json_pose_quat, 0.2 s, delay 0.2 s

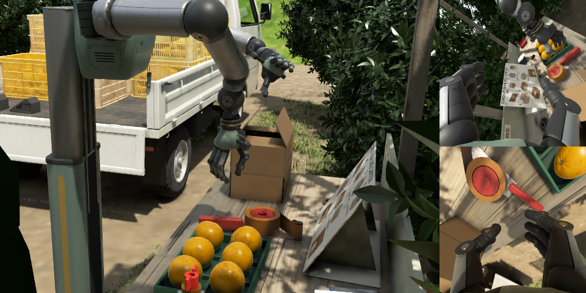R 424 -137 176, 1 9 -100, -74 -66 -7, 41, tips 0 -30 144, 23 29 146, 0 29 146, -23 29 146. L 541 143 419, 10 -98 -18, -52 11 -85, 99, tips 0 59 145, 23 -58 147, 0 -58 147, -23 -58 147. Base. Camera 545 -1586 683, -10 95 -28, 99 11 3
{"right": {"position": [0.424, -0.137, 0.176], "rotation": [0.042, -0.912, 0.407, 0.012], "gripper": 0.041, "thumb": [0.000, -0.030, 0.144], "index": [0.023, 0.029, 0.146], "middle": [0.000, 0.029, 0.146], "ring": [-0.023, 0.029, 0.146]}, "left": {"position": [0.541, 0.143, 0.419], "rotation": [0.137, 0.241, -0.731, 0.624], "gripper": 0.099, "thumb": [0.000, 0.059, 0.145], "index": [0.023, -0.058, 0.147], "middle": [0.000, -0.058, 0.147], "ring": [-0.023, -0.058, 0.147]}, "base": [0.000, 0.000, 0.000]}

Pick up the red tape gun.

{"right": {"position": [0.432, -0.157, 0.130], "rotation": [0.028, -0.984, 0.177, 0.001], "thumb": [0.000, -0.030, 0.145], "middle": [0.000, 0.028, 0.146]}, "left": {"position": [0.541, 0.142, 0.422], "rotation": [0.138, 0.241, -0.730, 0.624], "gripper": 0.100}}
